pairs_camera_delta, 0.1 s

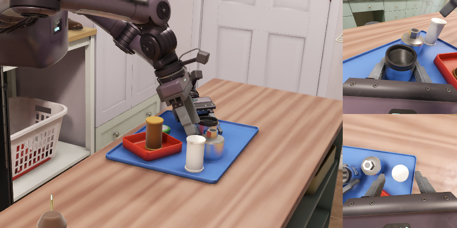R 49 24 1316, 38 89 24, -18 33 -93, 68. L 98 51 1505, 36 67 -65, -91 10 -41, 58. Base. Camera 591, 5 -94 -34

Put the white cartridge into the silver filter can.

R: position x=+7 y=+14 z=+4 rotation rx=+0.0 ry=+0.0 rz=+0.0 | L: position x=+0 y=+0 z=+0 rotation rx=-0.1 ry=+0.1 rz=-0.1 grip=-10
